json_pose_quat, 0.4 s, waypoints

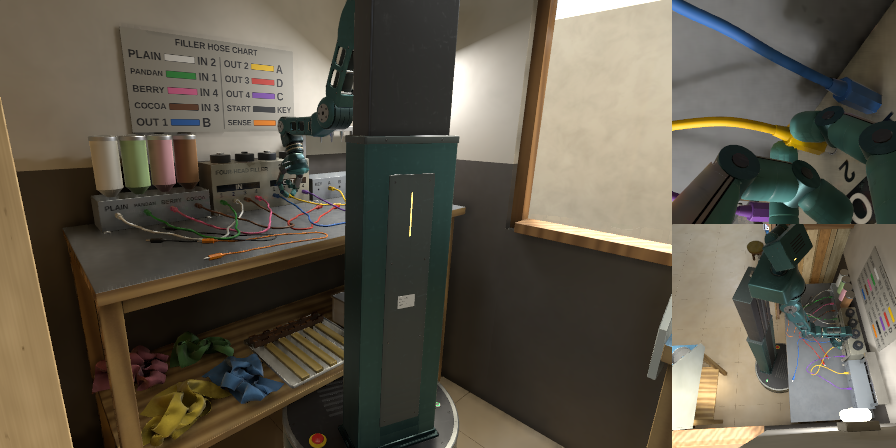R 451 114 48, 27 9 -96, 91 29 29, 21, tips 0 29 106, 12 7 150, -11 7 150. Base. Camera -889 458 298, 90 -35 -25, -36 -93 1
{"arm": {"position": [0.451, 0.114, 0.048], "rotation": [0.086, 0.582, 0.800, 0.118], "gripper": 0.021, "thumb": [0.000, 0.029, 0.106], "index": [0.012, 0.007, 0.150], "middle": [-0.011, 0.007, 0.150]}, "base": [0.000, 0.000, 0.000]}

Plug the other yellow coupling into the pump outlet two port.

{"arm": {"position": [0.456, 0.116, 0.052], "rotation": [0.087, 0.583, 0.799, 0.118], "gripper": 0.018, "thumb": [0.000, 0.029, 0.107], "index": [-0.009, -0.005, 0.135], "middle": [0.010, -0.006, 0.134]}}
